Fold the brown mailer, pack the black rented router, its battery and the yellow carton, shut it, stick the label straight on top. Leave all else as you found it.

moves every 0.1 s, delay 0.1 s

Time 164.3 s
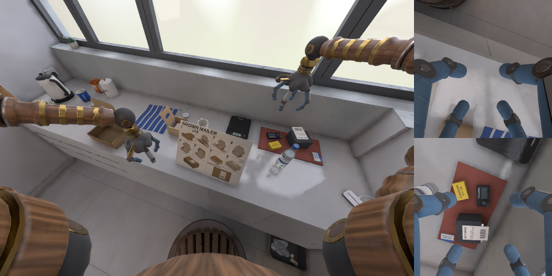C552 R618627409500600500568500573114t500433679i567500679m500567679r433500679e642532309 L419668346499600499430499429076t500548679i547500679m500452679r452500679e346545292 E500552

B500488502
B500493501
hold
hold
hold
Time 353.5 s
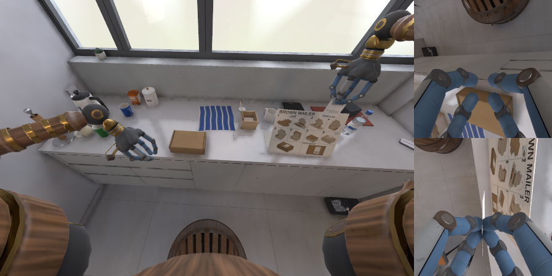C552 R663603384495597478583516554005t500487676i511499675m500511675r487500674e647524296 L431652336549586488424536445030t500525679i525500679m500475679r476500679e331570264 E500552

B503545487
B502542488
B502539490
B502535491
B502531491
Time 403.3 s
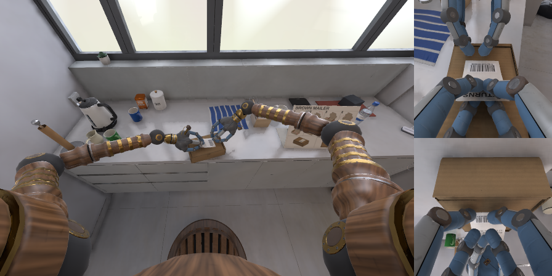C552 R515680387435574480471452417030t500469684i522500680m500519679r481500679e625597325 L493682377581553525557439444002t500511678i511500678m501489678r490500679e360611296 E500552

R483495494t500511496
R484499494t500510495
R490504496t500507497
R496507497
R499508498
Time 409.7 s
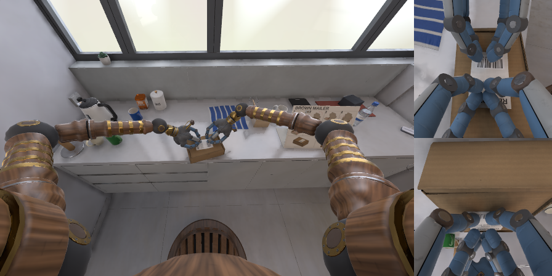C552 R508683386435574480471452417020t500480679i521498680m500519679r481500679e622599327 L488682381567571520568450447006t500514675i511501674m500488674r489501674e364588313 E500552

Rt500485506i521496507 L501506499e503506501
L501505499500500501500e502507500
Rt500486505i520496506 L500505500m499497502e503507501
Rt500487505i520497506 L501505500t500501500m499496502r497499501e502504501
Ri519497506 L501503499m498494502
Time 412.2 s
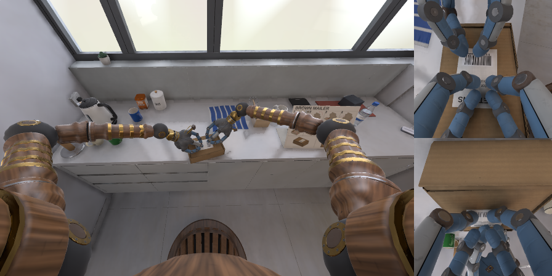C552 R508682386436574481471453417025t500474682i527497683m500519679r481500679e622597327 L490684375567572520569450447016t500519678i519500679m502484677r483502678e363587312 E500552

R502492498t500501499i502500500e501497500 Lm496493503r496496502
R502491497t500507497i494502497e501497500
Rt500508497i490503496e500499500 Lm496492504r496496502
R501498499i491503496 Lm495492504
Lm495492504r495496503
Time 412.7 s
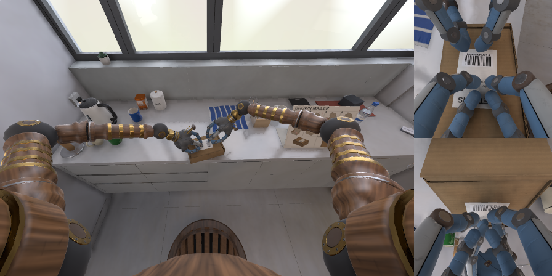C552 R509679385436574481470453417019t500480679i522499680m500519679r481500679e624596327 L490684375567572520569451447017t500519678i519500679m501483678r482501678e363587313 E500552

Lm495491504
Lr495495502
Ri499500500 Lm495491504r495495502
R498500496 Lm495490504
R495501490 Lm495490505r495495503
R494503486
R495504487e500502499 Lm495489505
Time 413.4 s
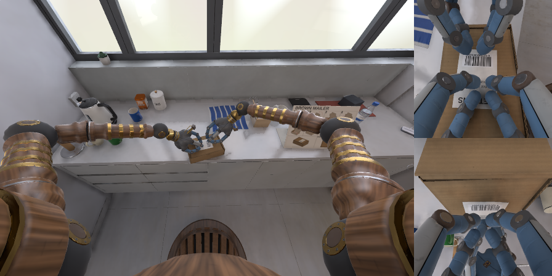C552 R508679382436574481471453417018t500481679i519500679m500519679r481500679e625596326 L490684375567572520569450447017t500519678i519500679m501483678r482500679e363587312 E500552

R496505491e498501501 Lm494489505r494495502
R498507496
R500508498
R500507499 Lm494488505
R500506499
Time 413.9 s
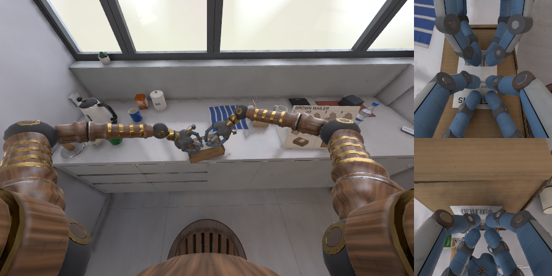C552 R506683379436574480471452417018t500481679i519500679m500519679r481500679e624598326 L490684375567572520569450447017t500519678i519500679m500482678r481500679e363587313 E500552

R500505499
R501505499 Lm495487505
Rt500497501
R500502499t500496502i502498501 L500503499r494496502
R500498499t500495502 L500500499
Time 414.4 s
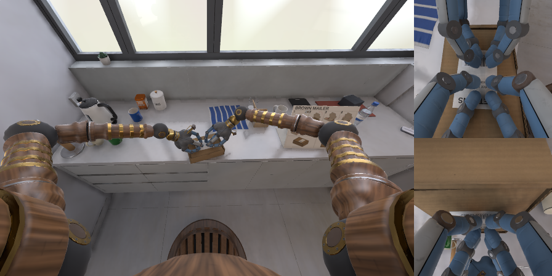C552 R506684380435574481471453417015t500485677i517502678m500519679r481500679e624599326 L490684375567572520569451447018t500519678i519500679m500482679r481500679e363587313 E500552

R501494499t500494503i503497502 L500497499m495487505
R501492499e500495502 L500495499
R501491499t500498501i501500500e500494502 L500493498
R501490499t500501499i499501499e499496502 L500492498r502502499
R506487501500500499500t500502499e502492501 L500493499m500497501r505504498
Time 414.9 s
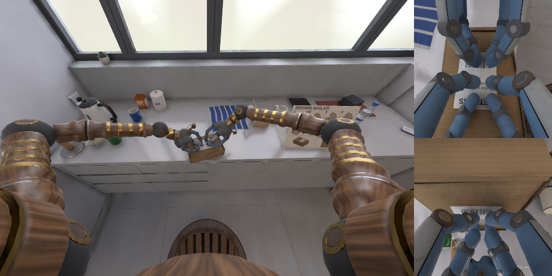C552 R507681379436574481470453417020t500479680i519499679m500519679r481500679e625596325 L490681375567572520569450447028t500519678i519500679m496472683r476496681e362585312 E500552

R515483503501500496500e505483502 Lm503506497
R524480505502501494500t500499500i502500500m500502500r498500500e510475500 L504499502m504510496
R529480506502503494500e512474498 L509499508m504509496
R531483506501505494500t500496500i505500500m500505500r496500500e513475496 L513499512m502506498
R530486506501505494500 L515499514
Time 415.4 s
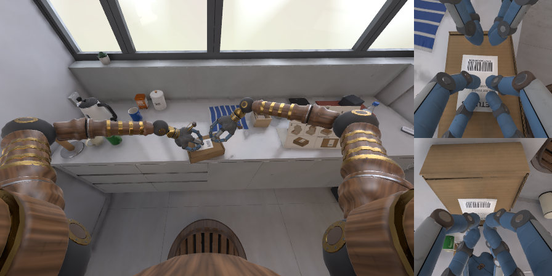C552 R518672382442580485464458417021t500479679i520500679m500520679r480500679e632582324 L492680377567572519569450447021t500519679i519500679m499479680r480500679e365585315 E500552

R528487505501505494500t500495500i505500500m500505500r495500500 L513500513
R528487505500506494500m500504500 L510502509
R527487504500506495500t500495500i505500500m500505500r495500500e509481494 L505505505
R527487504501505495500m500504500r496500500e508478495 L502506501
R528488504501505494500t500496500i505500500m500505500r495500500 L500507500e504506502
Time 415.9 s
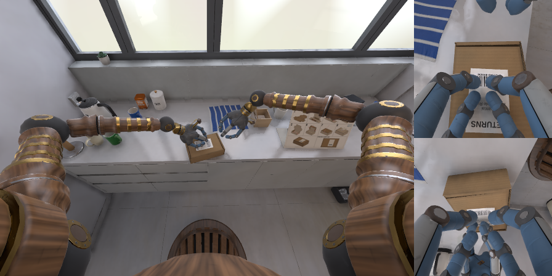C552 R534665386449586492450463421034t500473679i526500678m500527679r474500679e639571319 L497682383567572519569450447019t500519679i519500679m500481679r480500679e370588319 E500552

R527489504501505494500t500496500i504500500m500504500r495500500 L500507499e504505502
R527487505501506495500t500495500i505500500m500505500r495500500 L500505499
R527488504500506495500i504500500m500504500r496500500 L500507498
R522490504500504495500 L500506498
R509496501 Lm497496502
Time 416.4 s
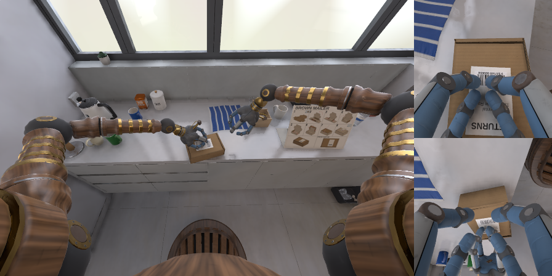C552 R549659389458591498439470427046t500467679i532500678m500533679r467500678e644560315 L497684384567572520569450447015t500519679i519500679m503485677r483502677e370589319 E500552

R501499500 L501501499m496494502r496497502
L501496499m495493503r495497503
L501490499m495493503r495496503
L500487498m496494503r496498502
L501488494m499499501r499500500e499493501
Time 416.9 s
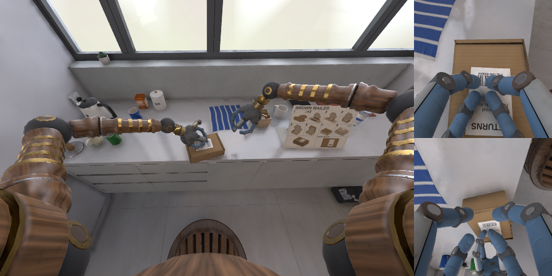C552 R550658389459591498438470427048t500466679i533500678m500534679r467500679e643560315 L498681383567572519569450447021t500519678i519500679m498478680r479499680e370587319 E500552

L503493486m501502499r501501499e500494501
L504499484m502503499e500499500
L503503487e501503500
L502505492r501501500e502504501
L501506496e503506501
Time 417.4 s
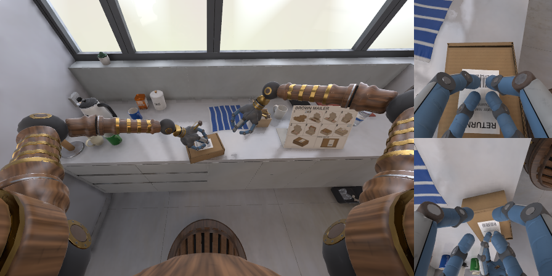C552 R550659389459591498438471427048t500466679i533500678m500534679r467500679e643560315 L499681378567572520569450447019t500519679i519500679m500481679r480500679e369586319 E500552

L501507498e503507501
L500507498e504506502
L500506498e504506502
L500506498e503506501
L500506498e504505502
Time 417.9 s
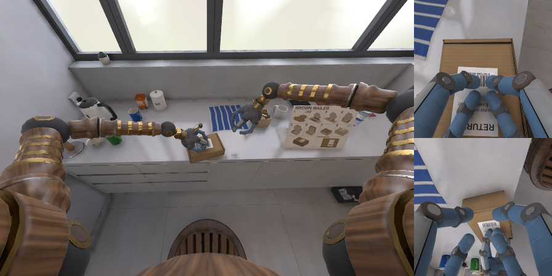C552 R550658389459591498438471427048t500466679i533500678m500534679r467500679e643560315 L499684377567572520569450447016t500519679i519500679m502484677r483502678e370588319 E500552

Lm498496502r498498501
L501501499m496495502r496497502
L501495499m495494503r495496502
L501490499m495493503r495496502
L500487498r498498501
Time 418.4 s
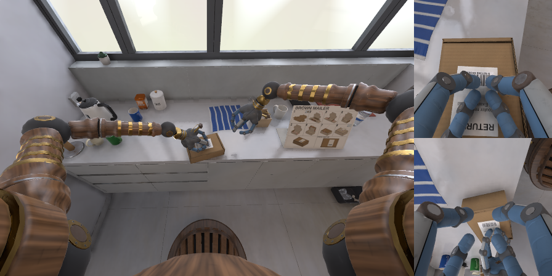C552 R550659389459591498438470427048t500466679i533500678m500534679r467500679e643560315 L499683377567572519569450447020t500519678i519500679m499480679r480499679e369587318 E500552

L498486497500499500500m501500500r500501500
L494486495500496501500e496492498
L492487494500495502500i501500500m502502499e494493496
L491487493499495502500e493496494
L493491494499495501500e495499495
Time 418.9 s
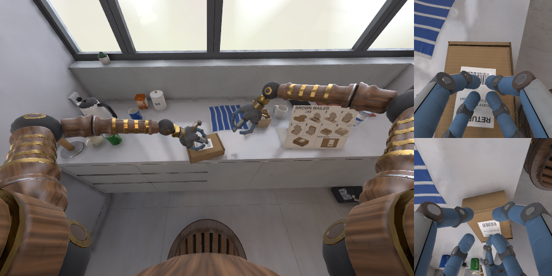C552 R550659389459591498438471427048t500466679i533500678m500534679r467500679e643560315 L496676375564574523573452452020t500519679i519500679m500480679r480500679e365584315 E500552

Le499500499
L500499499
L500499499
hold
hold
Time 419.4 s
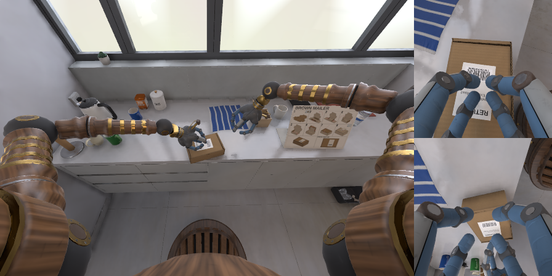C552 R550659389459591498438471427048t500466679i533500678m500534679r467500679e643560315 L495675375563574525575452454020t500519679i520500679m500480679r480500679e364584314 E500552

hold
L499499497
hold
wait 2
L499500489503502508500i499500500r501500500
L497500480506503515500m500501499r502500499
